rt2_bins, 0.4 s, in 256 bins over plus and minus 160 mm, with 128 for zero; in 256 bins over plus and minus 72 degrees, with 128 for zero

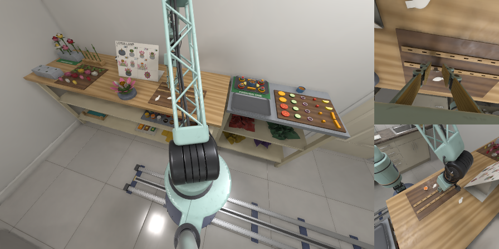R 403 -679 63, 0 32 -95, -100 -2 -1, 39. Base. Camera 2 140 745, 18 -55 -81, -95 -31 0

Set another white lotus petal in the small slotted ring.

0 128 129 125 127 128 128 254 128 128 128
